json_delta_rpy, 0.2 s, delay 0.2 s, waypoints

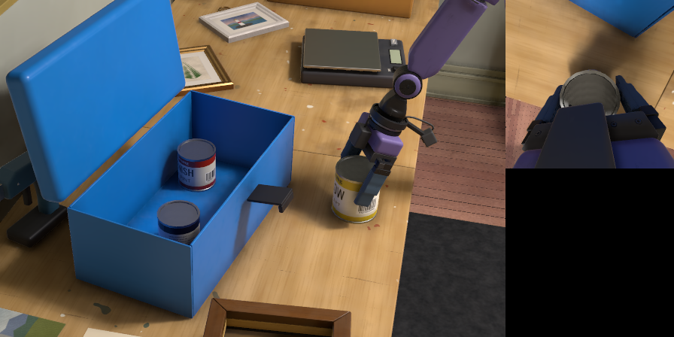R 408 24 964, 32 16 -93, 46 -89 0, 94. Camera 318 1290 1864, 18 -80 -57, -97 -23 2

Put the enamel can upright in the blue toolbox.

{"arm": {"rotation": {"roll": -0.1, "pitch": 0.4, "yaw": 0.0}, "grip": 0.82}}
